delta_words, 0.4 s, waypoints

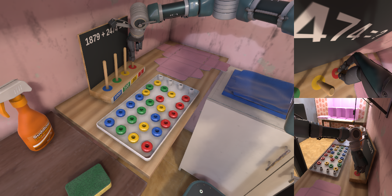R -50 375 734, 4 99 -15, -22 15 96, 2, tips 15 35 124, 24 48 125, 6 55 125, -10 43 56, -22 42 51. Camera 457, 4 65 76, 100 -6 0

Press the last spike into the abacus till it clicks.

R right 1 down 19 near 2 tipaway 0 close 2t501511497i500499500m500492496r500500500l501500500
